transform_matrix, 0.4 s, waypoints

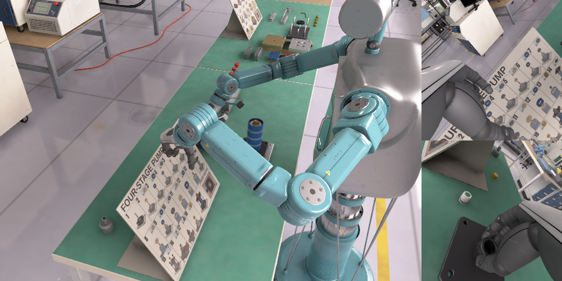R 568 -46 861, 0 0 -100, 60 80 0, 23, tips 15 26 124, 24 63 126, 6 65 125. L 506 386 1108, -5 -13 -99, -94 34 0, 44, tips 15 -6 124, 15 -87 125, 6 -44 74. Base. Camera 191 1106 1783, 24 -75 -62, -95 -30 0
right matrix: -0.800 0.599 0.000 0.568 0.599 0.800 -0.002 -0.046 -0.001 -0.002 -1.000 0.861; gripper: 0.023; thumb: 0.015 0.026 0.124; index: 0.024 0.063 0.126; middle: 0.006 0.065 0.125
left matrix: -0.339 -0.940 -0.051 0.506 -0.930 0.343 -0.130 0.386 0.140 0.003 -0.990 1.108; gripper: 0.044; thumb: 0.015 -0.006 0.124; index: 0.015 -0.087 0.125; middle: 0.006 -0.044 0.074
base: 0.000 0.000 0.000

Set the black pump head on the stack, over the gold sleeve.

right matrix: -0.849 0.528 -0.008 0.537 0.528 0.849 -0.003 -0.046 0.005 -0.007 -1.000 0.951; gripper: 0.008; thumb: 0.018 0.057 0.112; index: 0.021 0.045 0.119; middle: 0.006 0.051 0.119
left matrix: -0.339 -0.940 -0.051 0.505 -0.930 0.343 -0.130 0.386 0.139 0.003 -0.990 1.108; middle: 0.006 -0.043 0.074
